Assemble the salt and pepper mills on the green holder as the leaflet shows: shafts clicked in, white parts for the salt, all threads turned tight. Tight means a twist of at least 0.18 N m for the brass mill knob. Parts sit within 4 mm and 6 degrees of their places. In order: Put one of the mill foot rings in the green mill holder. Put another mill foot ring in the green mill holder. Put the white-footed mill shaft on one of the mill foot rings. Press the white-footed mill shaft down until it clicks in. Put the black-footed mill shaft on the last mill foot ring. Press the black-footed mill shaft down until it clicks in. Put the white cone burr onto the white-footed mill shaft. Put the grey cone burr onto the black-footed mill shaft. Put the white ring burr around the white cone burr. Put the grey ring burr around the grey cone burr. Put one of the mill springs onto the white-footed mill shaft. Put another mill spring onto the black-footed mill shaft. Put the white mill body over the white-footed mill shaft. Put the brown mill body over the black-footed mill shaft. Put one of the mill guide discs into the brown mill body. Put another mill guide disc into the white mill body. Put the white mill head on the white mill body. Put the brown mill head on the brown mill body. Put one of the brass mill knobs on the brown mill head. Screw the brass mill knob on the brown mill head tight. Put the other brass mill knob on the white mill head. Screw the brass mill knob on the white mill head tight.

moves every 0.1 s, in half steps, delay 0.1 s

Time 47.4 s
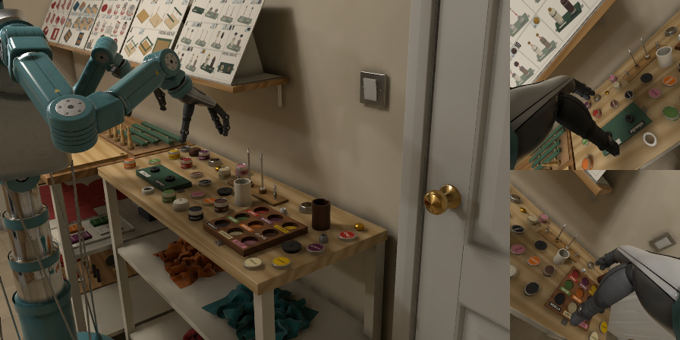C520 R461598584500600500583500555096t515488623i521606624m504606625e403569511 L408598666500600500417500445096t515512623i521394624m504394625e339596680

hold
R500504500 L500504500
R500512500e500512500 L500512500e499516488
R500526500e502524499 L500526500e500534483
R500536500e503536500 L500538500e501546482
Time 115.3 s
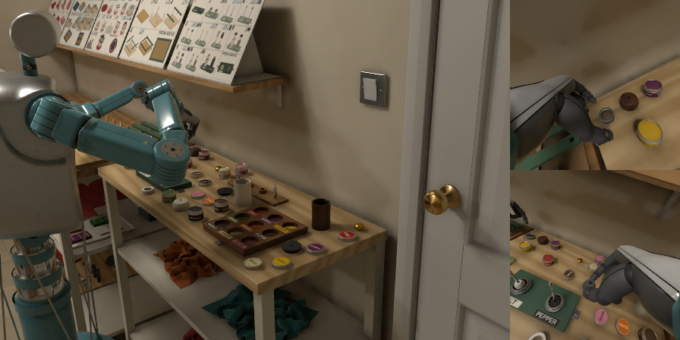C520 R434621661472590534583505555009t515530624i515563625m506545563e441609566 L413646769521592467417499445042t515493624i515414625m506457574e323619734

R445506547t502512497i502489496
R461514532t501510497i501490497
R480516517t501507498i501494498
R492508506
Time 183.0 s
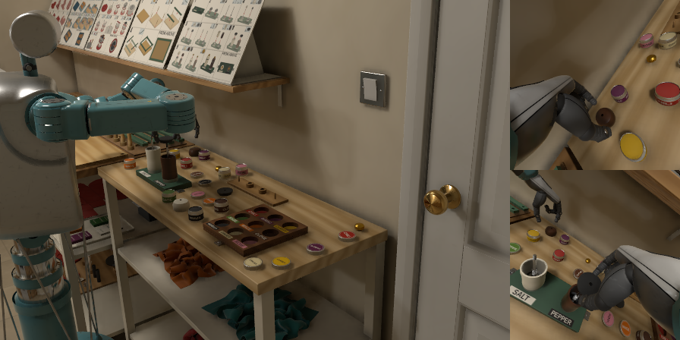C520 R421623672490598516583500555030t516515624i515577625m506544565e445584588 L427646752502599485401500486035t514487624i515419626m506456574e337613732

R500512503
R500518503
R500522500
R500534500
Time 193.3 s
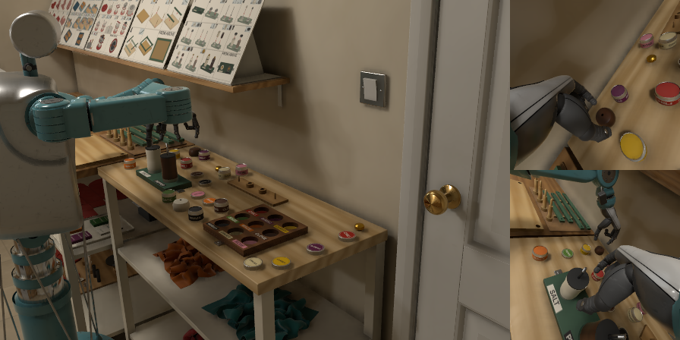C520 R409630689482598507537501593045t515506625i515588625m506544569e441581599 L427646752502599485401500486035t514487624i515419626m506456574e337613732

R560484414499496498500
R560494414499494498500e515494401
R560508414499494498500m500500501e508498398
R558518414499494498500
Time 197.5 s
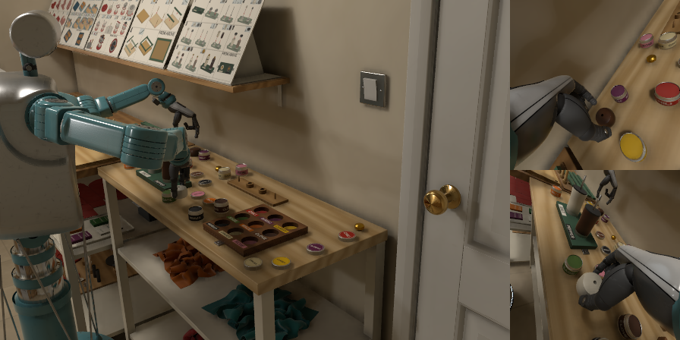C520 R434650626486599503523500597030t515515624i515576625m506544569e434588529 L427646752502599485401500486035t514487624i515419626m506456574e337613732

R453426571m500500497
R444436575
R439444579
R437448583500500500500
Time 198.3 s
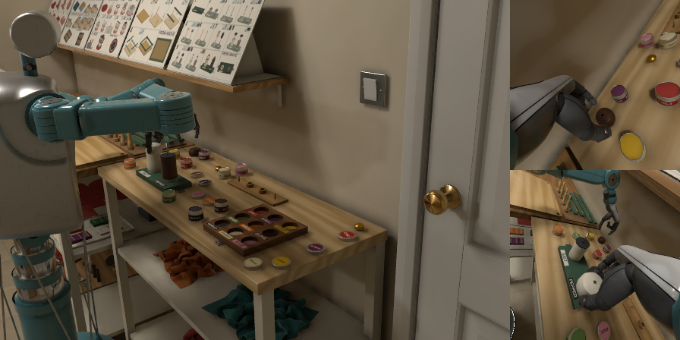C520 R411625660486599502523501597030t515515624i515576625m506544565e446578566 L427646752502599485401500486035t514487624i515419626m506456574e337613732

R463472603
R472478609
R482486606e472486599
R492494596
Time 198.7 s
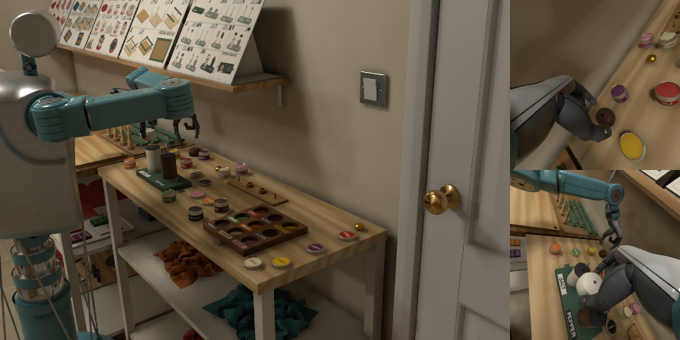C520 R404620682485599502523501597030t515515624i515576625m506544565e444575591 L427646752502599485401500486035t514487624i515419626m506456574e337613732

R501506577
R503518553
R505518529
R503510510
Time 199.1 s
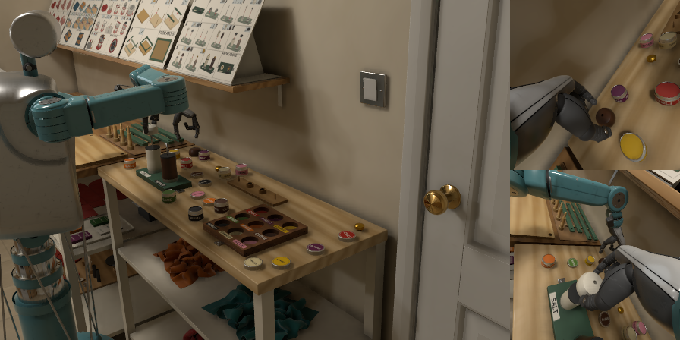C520 R403622696485599502523501597030t515515624i515576625m506544565e438575605 L427646752502599485401500486035t514487624i515419626m506456574e337613732

hold
hold
hold
R500506500
R500512500
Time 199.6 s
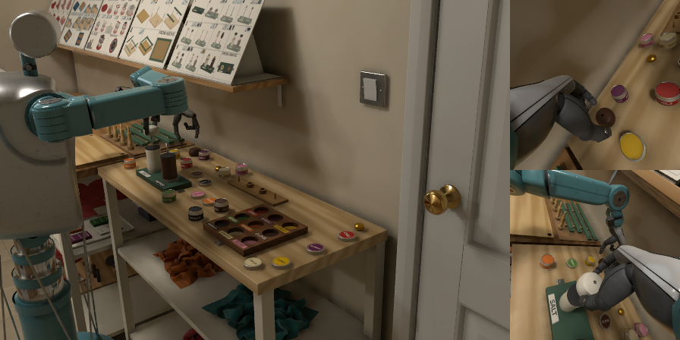C520 R403622697486599503523501597030t515515624i515576625m506544565e438576606 L427646752502599485401500486035t514487624i515419626m506456574e337613732

R498518501
R498522501
R500532500
R502540499
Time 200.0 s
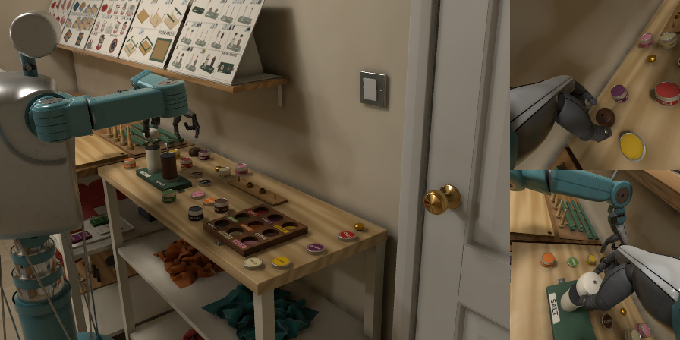C520 R403626697486599503523501597030t515515624i515576625m506544565e438578606 L427646752502599485401500486035t514487624i515419626m506456574e337613732

R502538499
R500530500
R500518500
hold
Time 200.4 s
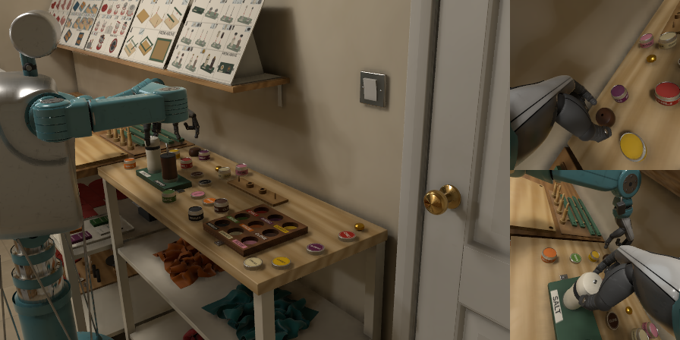C520 R403633697486599503523501597030t515515624i516576625m506544565e438583606 L427646752502599485401500486035t514487624i515419626m506456574e337613732

hold
Rt501505500i500494500m500501499 Lt500503500i500497500
Rt500502500i500498500m500501500 Lt500509500i500492500
R500498500t500499500i500501500m500499500 Lt501509500i501491500
R502494499t500499500m500499501
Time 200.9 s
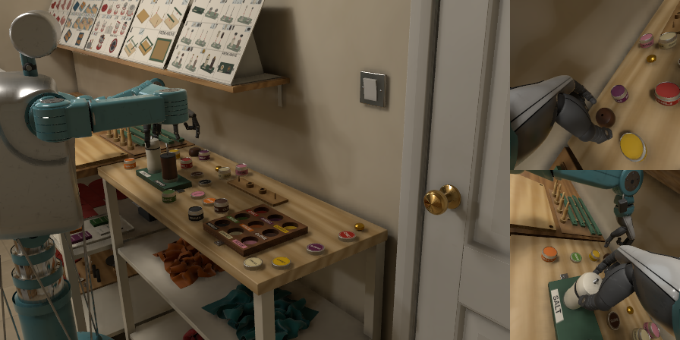C520 R403634697486599503523500597031t516514624i515576626m506544565e438583606 L427646752502599485401500486042t514492625i515414626m506456574e337613732

R504476499t500498500i500502500e500478500 Li500498500
R509454496t500498500i500502500 Lt500501500
R515444484499500498500t500494500i500507500m500500501
R523446468i500508500m500500505
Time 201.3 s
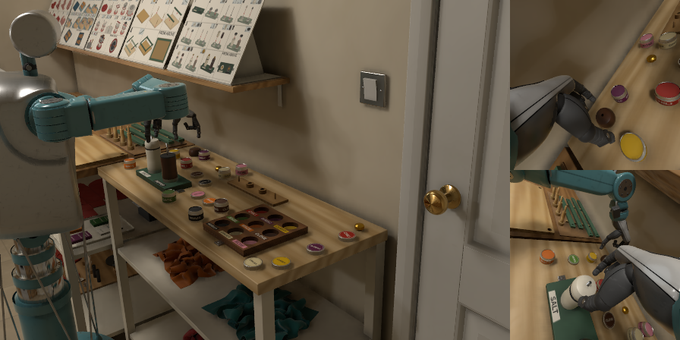C520 R404627696486599503523500597034t515512624i515579625m506543566e438579606 L427646752502599485401500486049t515497624i515410626m506456574e337613732

R538458444499500496500m500500506
R549474423498500494500m500500506
R561492411498500494500m500500504e527492407
R567508409498500494500e522500400 L501500502
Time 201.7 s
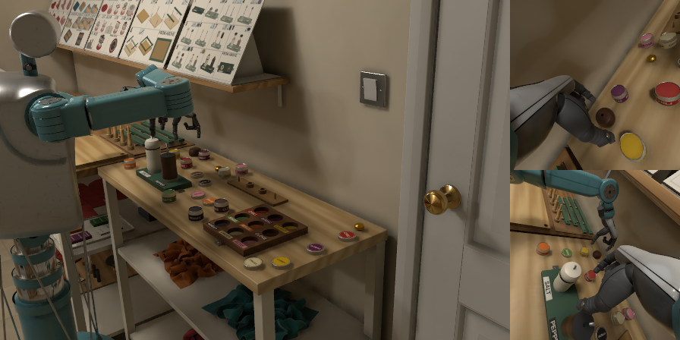C520 R413620683489599502523500597042t516507624i515586625m506543572e443575594 L427646752502599485401500486049t515497624i515410626m506456574e337613732

R569524413497500492500e516510402 L509506506
R571534419497500492500e508514408 L517512512
R575542423497500492500 L522520516
R575546426497500492500 L523524518
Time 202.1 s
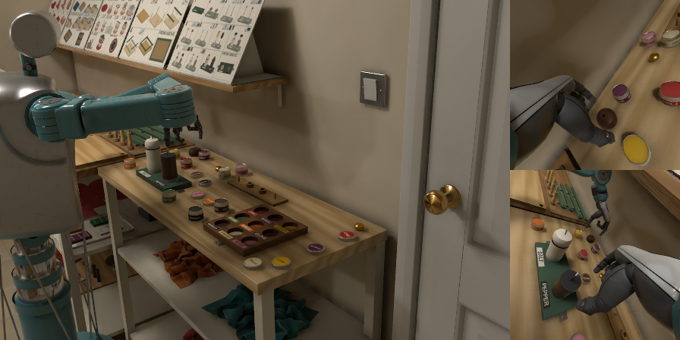C520 R429625665495600501524500597042t516507624i515586625m506543574e446576573 L429647754502599485401500486049t515497624i515410626m506456574e339612731

R570548427498500494500m500500501 L520528513
R565544431498500494500 L514526509
R553532440 L508516504
R539518453498500497500
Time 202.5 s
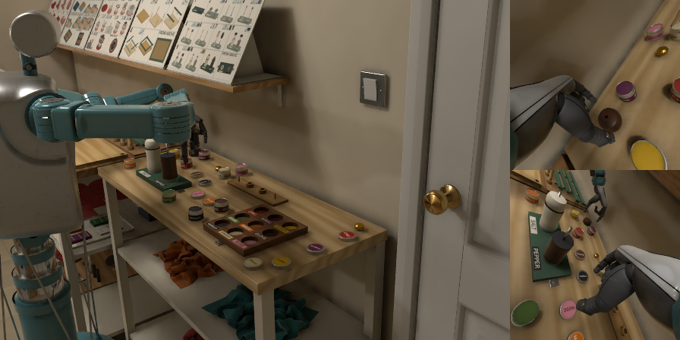C520 R443635650499600500523500597042t516507624i515586625m506543574e445581556 L433653756502599485401500487049t515497624i515410626m506456574e345610729

R522508473
hold
L498502501
hold
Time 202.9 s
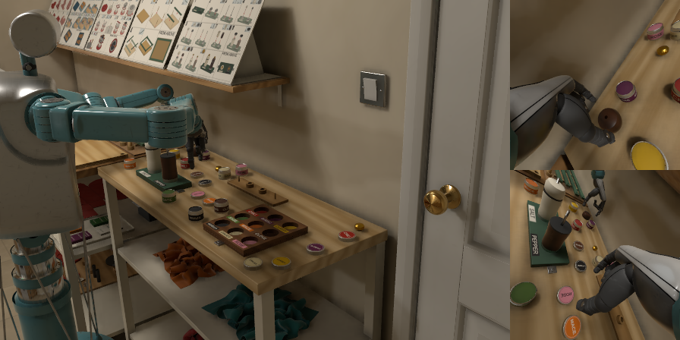C520 R447636646500600499523501597042t516507624i515586625m506543574e444583550 L433653756502599485401500486049t515497624i515410626m506456574e345610728

hold
L500520497t500496500i500503500
L500540493
L500544493t500496500
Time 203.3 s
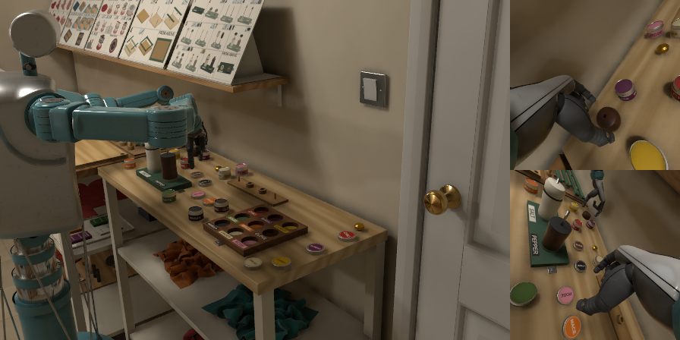C520 R447636646500600499523501597042t516507624i515586625m506543574e444582550 L433656756502599485401500486046t515495625i515411626m506456574e345610728

L501532494t500497500i500503500
R500500500 L500518497i500502500
Lt500499500i500500499
L500500500t500499500i500500499
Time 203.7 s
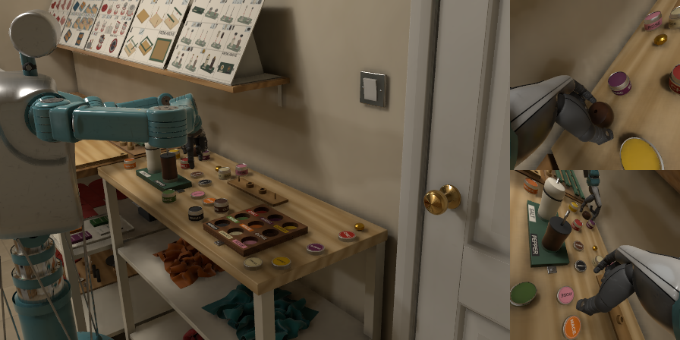C520 R447636646500600499523501597042t516507624i515586625m506543574e444583550 L433662755502599485401500486041t515492624i515414626m506456574e345613726

Lt500494500i500505500m500500498
Lt500499500i500503500m500501500
Lt500497500i500506500m500500501
L500500500t500497500i500505500
Li500505500
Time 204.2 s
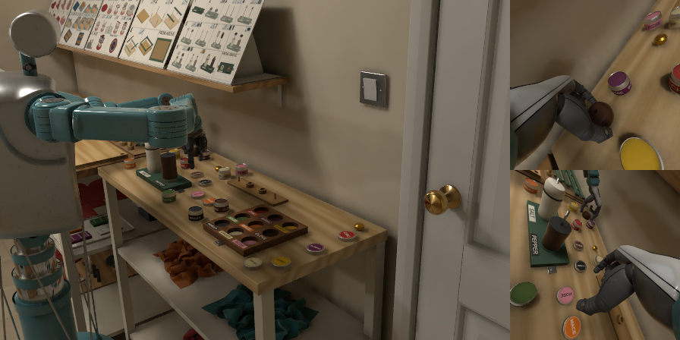C520 R447636646500600499523501597042t516507624i515586625m506543574e444583550 L433662755502599485401500486036t515489625i515418625m506457574e345613726

L500502500t500497500i500505500
Lt500496500i500505500
Lt500500499i500501500
L500500500t500496500i500504500m500500498
Lt501494499i501506499m500500497
L500490500500500497500t501492499i501507499m500500497
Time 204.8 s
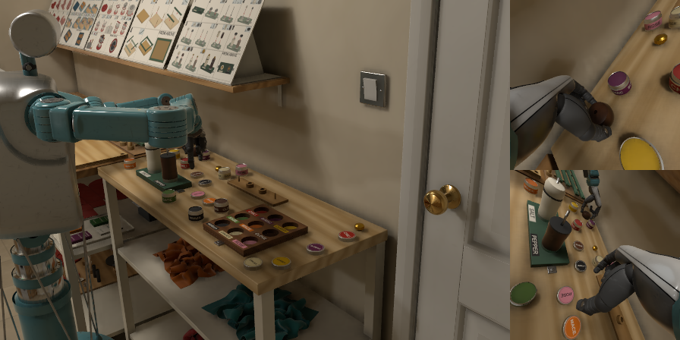C520 R447636646500600499523501597042t516507624i515586625m506543574e444583550 L433662755502599485401500486032t515486624i515423625m506456574e345613726

L499470498501500494500t500492499m500500497
L496450488502498489500m500500497
L490436470501496482500m500500497e439524526
L483432448503498478500m500500497e427532523
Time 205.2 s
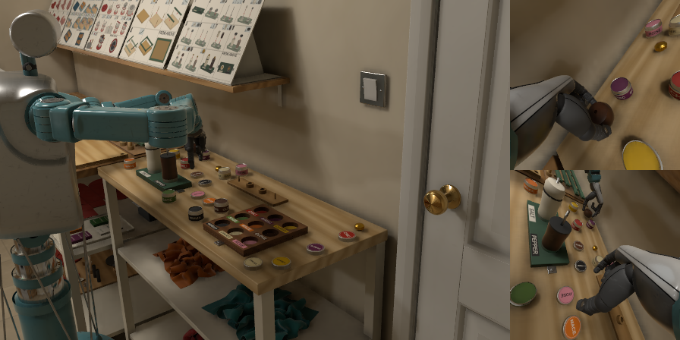C520 R447636646500600499523501597042t516507624i515586625m506543574e444583550 L433656754507599486401505486030t515485624i515424625m506456570e341615728

L479434423502500476500
L483438405502502479500m500500497
L486446395501504484500
L489450396501506492500
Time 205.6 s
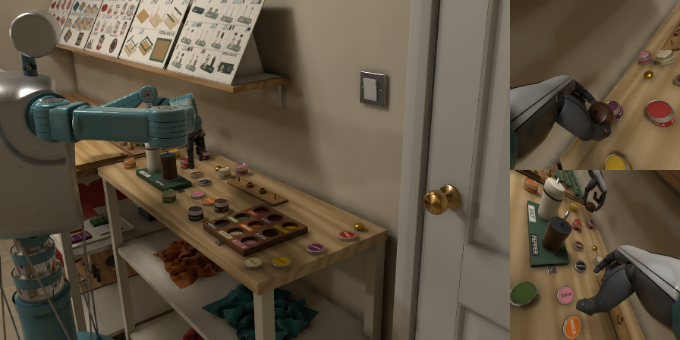C520 R447636646500600499523501597042t516507624i515586625m506543574e444583550 L430642739523597489403521485030t515485624i515424625m507456567e327621731

L490452394499508498500
L493452395498510504500
L495452394498510511500
L493454395499510516500
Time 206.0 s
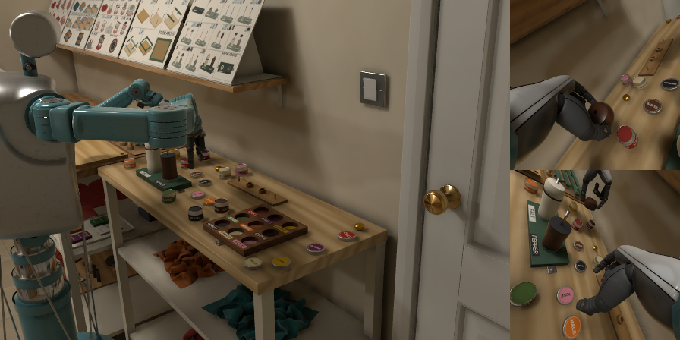C520 R447636646500600499523501597042t516507624i515586625m506543574e444583550 L428632717525596488403523490030t515485624i515424625m507456565e328623730

L492456393499510518500
L489460393499510518500
L486462392499510518500
L484472399499508518500
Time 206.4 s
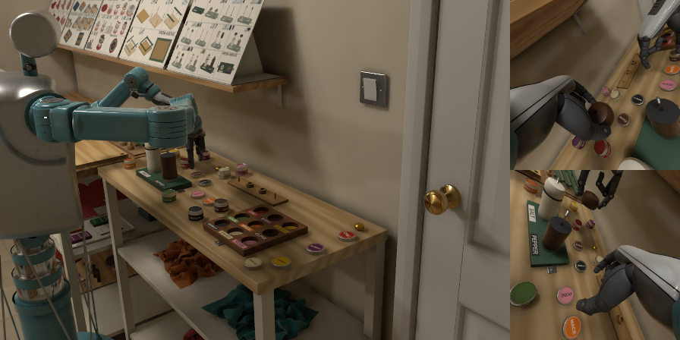C520 R447636646500600499523501597042t516507624i515586625m506543574e444583550 L426623695512598486401512496030t515485624i515424625m507456565e341619726

L481486409501506514500
L481502429500504510500
L485514454
L492518476
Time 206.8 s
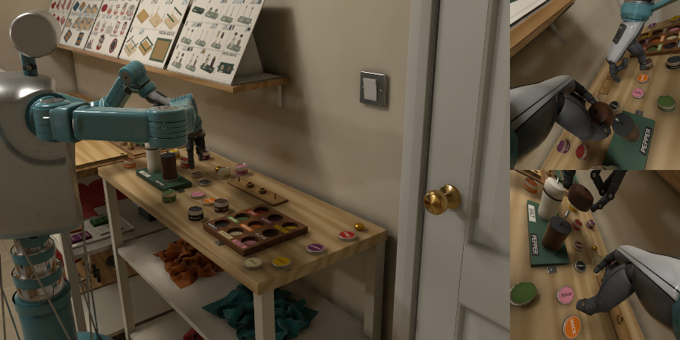C520 R447636646500600499523501597042t516507624i515586625m506543574e444583550 L422620676501599486400501501030t515485624i515424625m507456565e351616720

L497510490498502501500
hold
hold
hold
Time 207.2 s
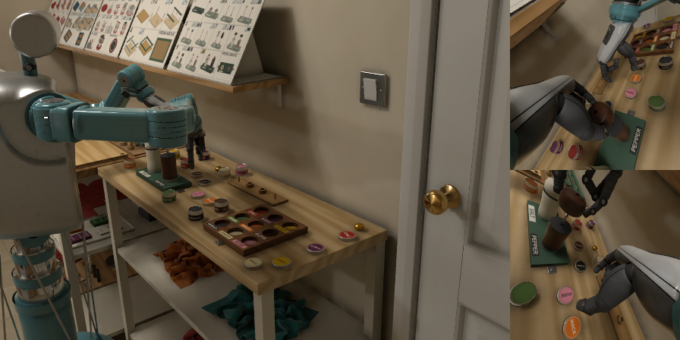C520 R447636646500600499523501597042t516507624i515586625m506543574e444583550 L420622672500599485400500502030t515485624i515424625m507456565e351618718

L501508502
L500514503t501493500i500507499m500499499
L498518501
L500520500
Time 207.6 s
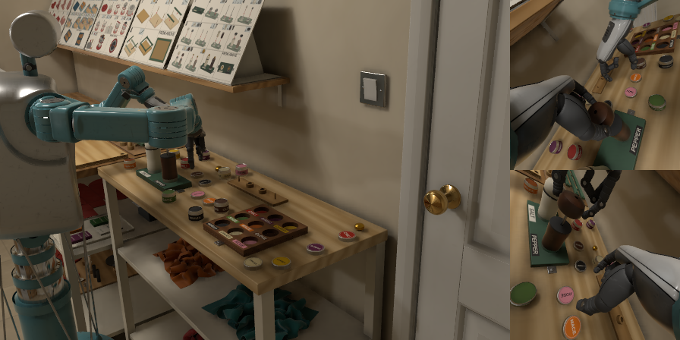C520 R447636646500600499523501597042t516507624i515586625m506543574e444583550 L420624673500599485400500502030t515485624i515424625m507455565e351618718

L500532500
L500540500
L500540500
L500532500
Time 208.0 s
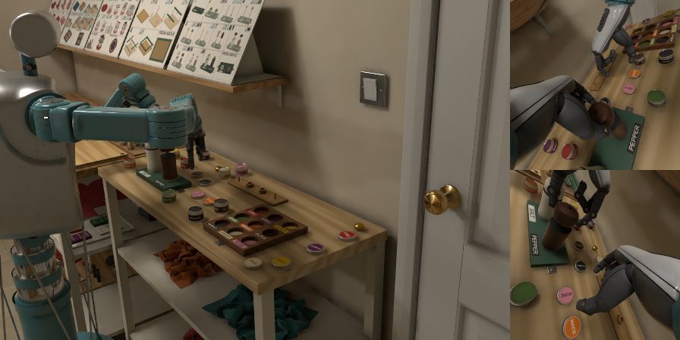C520 R447636646500600499523501597042t516507624i515586625m506543574e444583550 L420631672500599485400500502031t516485625i515424625m506455564e348622718

L500518500
L500506500
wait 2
Ri500501500
Rt500495501i502506501m499501512
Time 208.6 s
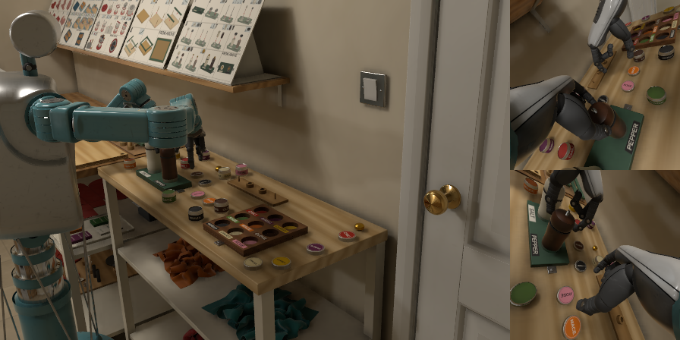C520 R447636646500600499523501597042t516507624i515586625m506543574e444583550 L420634672500599485400500502031t516485625i515424625m506455564e346624718

Rt500489501i505513501m498515535
Rt500484499i506516499m499538546
Rt500486498i506512498m501558536
Rm502543517
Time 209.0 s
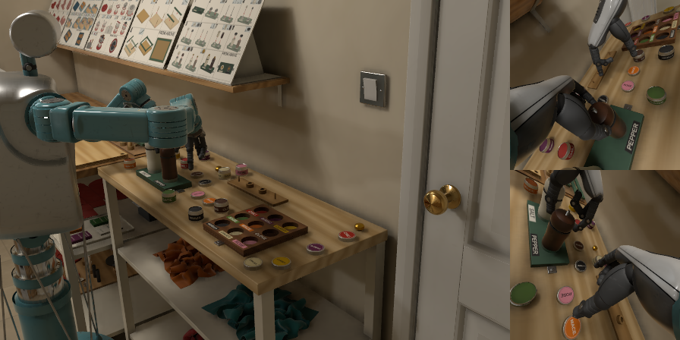C520 R447636646500600499523501597075t515494625i521602626m504566617e444583550 L420634673500599485400500502031t516485625i515424625m506455564e346624718

Rm502527502
Rm501512499
Rm500507499
Rt500505501i501494501m500493500 Lt500496500i501503500
